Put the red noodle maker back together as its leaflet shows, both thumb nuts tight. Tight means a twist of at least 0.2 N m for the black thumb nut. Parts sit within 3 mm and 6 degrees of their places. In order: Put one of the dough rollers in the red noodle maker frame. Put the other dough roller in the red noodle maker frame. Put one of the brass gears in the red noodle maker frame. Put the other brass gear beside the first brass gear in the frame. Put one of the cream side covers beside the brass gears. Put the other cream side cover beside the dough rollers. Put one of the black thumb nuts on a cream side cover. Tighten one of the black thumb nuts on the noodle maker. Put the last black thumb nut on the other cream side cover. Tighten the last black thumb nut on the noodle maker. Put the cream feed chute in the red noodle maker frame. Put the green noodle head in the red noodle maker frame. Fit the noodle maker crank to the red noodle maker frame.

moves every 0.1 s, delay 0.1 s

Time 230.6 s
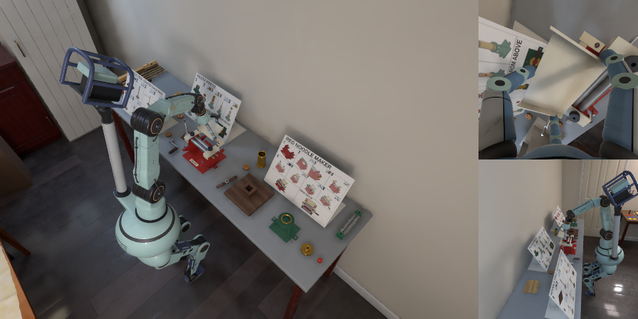C549 R453797575523595522432532435123t500452649i573532646m426532646e402707487

Ri464494506
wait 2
R500501499
R500502499501499500500
R500502499
R499503498
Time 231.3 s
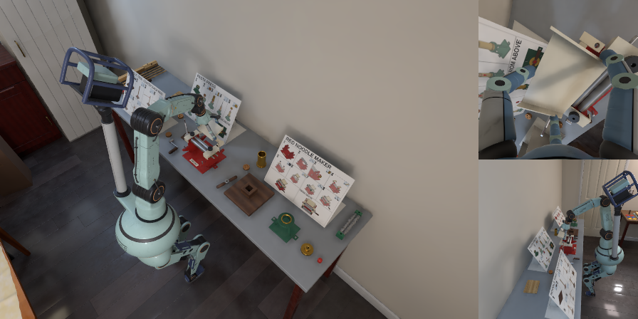C549 R453797574523595523432532434123t500452649i573532646m426532646e402707487

R499505498
R500506498501500499500
R500506498
R500505498
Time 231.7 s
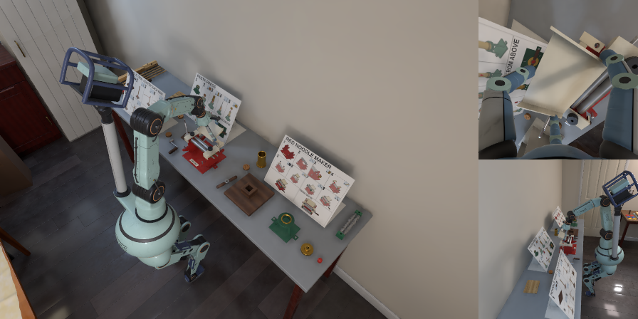C549 R453799574523594524432533434123t500452649i573532646m426532646e402707486

R500505498m536494506
R500506499
R500506500
R500505500
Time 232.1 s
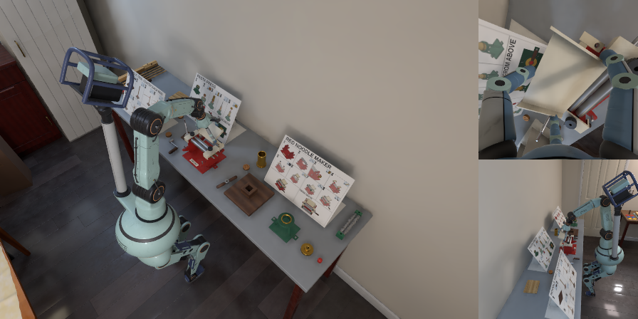C549 R453802573524594524432534435123t500452649i573532646m426532646e402707487

R500503500
R500502500
hold
hold
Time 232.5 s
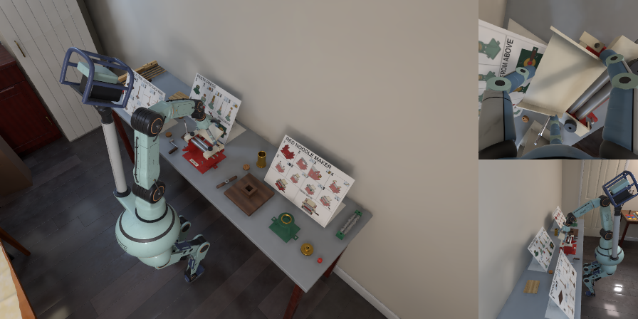C549 R453804573524594524432534434123t500452649i573532646m426532646e403707487

hold
R500502500
R500504500
R500506500
R500508500
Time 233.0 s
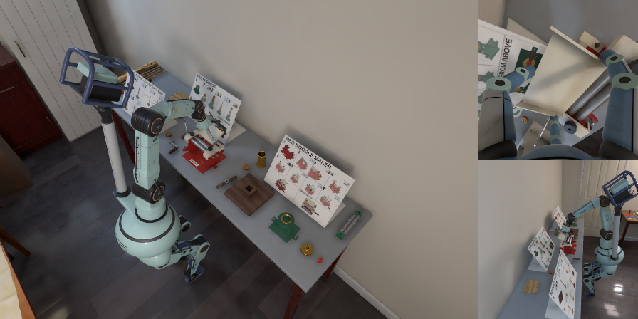C549 R453805573524594524432534435123t500452649i573532646m426532646e403707488

R500507500
R500505500
hold
hold
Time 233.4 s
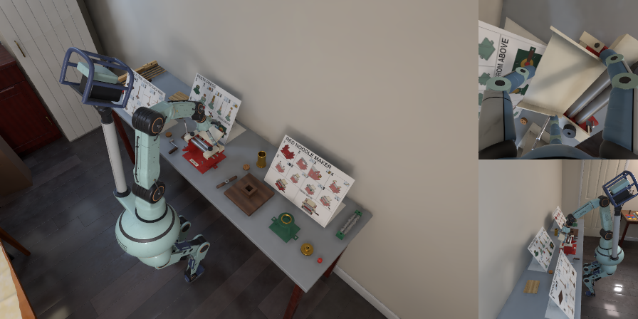C549 R453807573524594524432534435123t500452649i573532646m426532646e403707489

R500503500t500502500i484494505m516494505
R500501500t500500501i500500501m500500501
Rt500498500i502501500m498501500
R500500500t500496501i503503499m497503499
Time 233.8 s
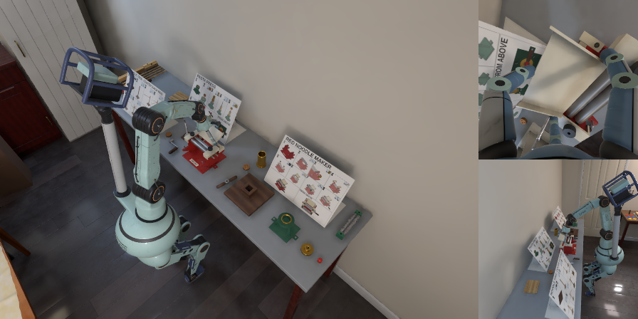C549 R453807573523594524432533434126t500451650i575532646m424532646e403707489

Rt500484502i506508496m494508496
Rt500466495i514514487m488515488
Rt500469493i509514490m492514491
Rt500475491i502508496m499507497
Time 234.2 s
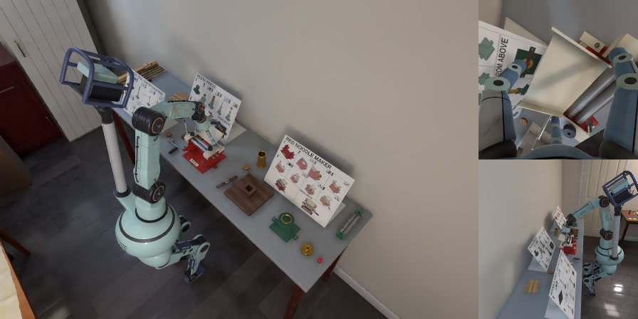C549 R452807573524594524432534435142t500428649i583541640m417542640e403707489

Rt500487495i495502503m505501503
Rt500493497i494499504m505499504
Rt500497498
R500499500
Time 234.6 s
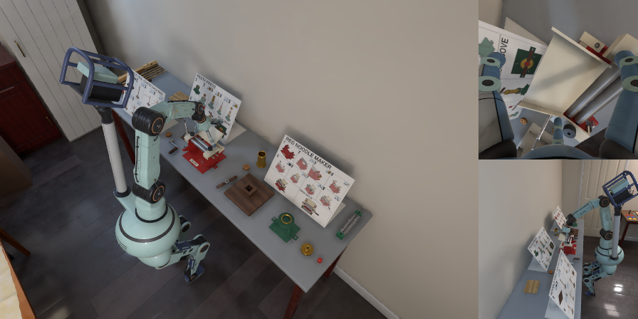C549 R453807573524594524432534435142t500409642i581546640m419546640e403707489

R499496499t500499499
R498492498
R498486496501501500500
R499481493503503500500
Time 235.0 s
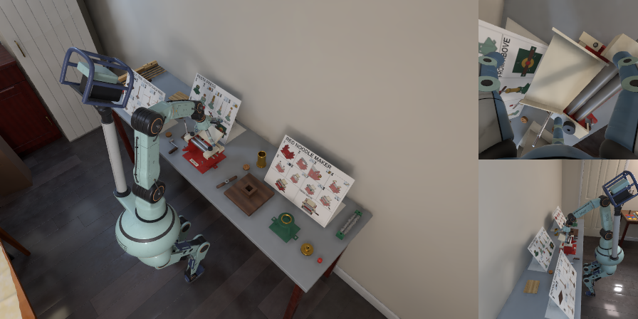C549 R452804572524594524432534435142t500408640i580546640m420546641e403707487

R504477489505509501500
R511474485508515503500t500507505i494497505m508496506
R520477481511521504500t500511506i491495506m511494506
R529484476512526504500t500511505i490495506m512493505
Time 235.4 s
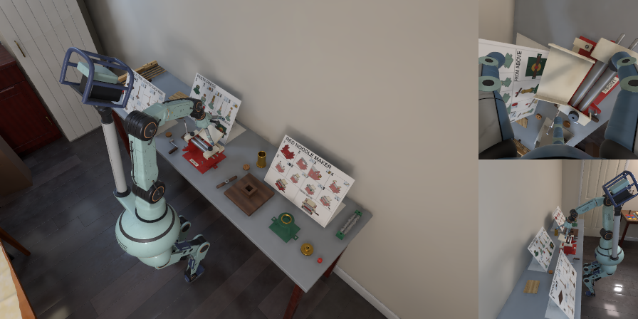C549 R455794567526592530421538451142t500411643i578545642m422545643e399705479

R536491472512530505500t500509502i489494503m513493502
R541496469512532506500i491495502m511494501
R544499467511532505500t500503500i489494500m510494500
R544502466510531504500t500503500i490494500m510494500
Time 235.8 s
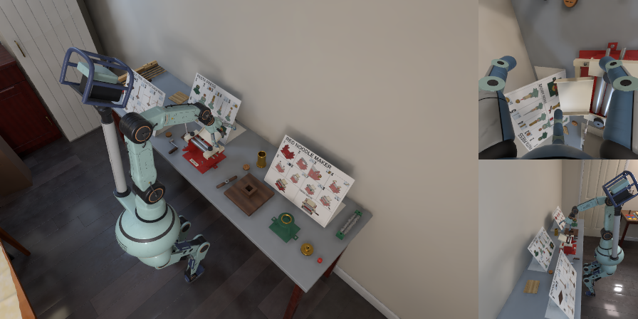C549 R472790554532589533406535499134t500423646i565538647m438536647e395704475

R545504465509531504500t500509501i491495500m510494500
R547505465509530503500t500511500i490494500m510494500
R547505465509528502500t500510500i490494500m510494500
R546504465508526502500t500509500i490494500m510494500
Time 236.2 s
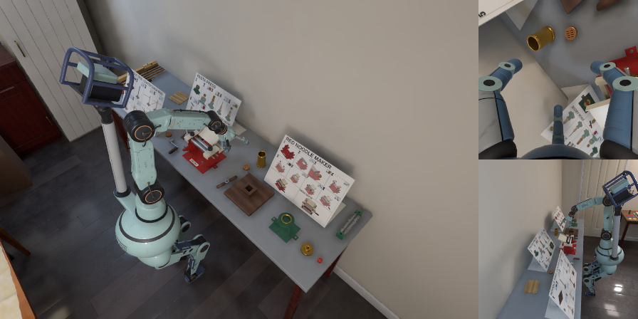C549 R493792539541586529415525546109t500432647i553531647m450529647e397705478

R540503469507522501500t500508500i490494500m510494500
R534502473506518499500t500509500i490494500m509495500
R523501481503512499500t500509500i490495500m504498500
R514500488502507499500t500510500i496498500m504498500
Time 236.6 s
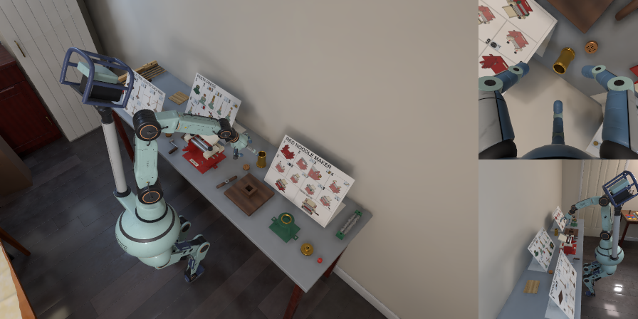C549 R510793526548584525433517572084t500443647i541524647m461522647e403706481

R506500495501503499500t500510500i496498500
Rt500510500
Rt500502500i494496499m506497499
Rt500501500i499499500m501500500
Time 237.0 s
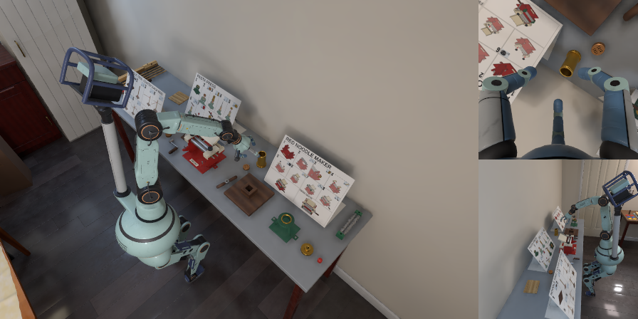C549 R512792524550583524436517575071t500455647i537521647m463521647e405706482

Rt500505499i495497499m505497499
Rt500504500i502501500m498501500 B500499500
B500496500
B500493500
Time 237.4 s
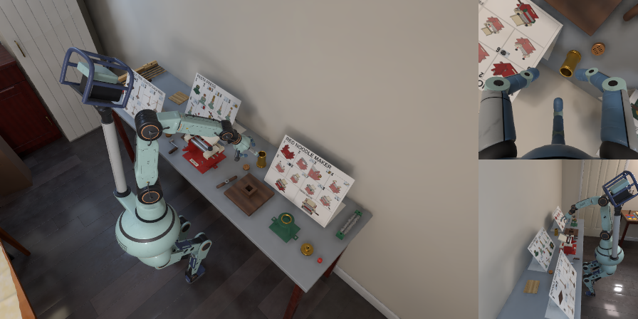C549 R512792524550583524436517575064t500458646i534520646m466520646e405706482

B501491500
B501488500
B501486500
B501484500
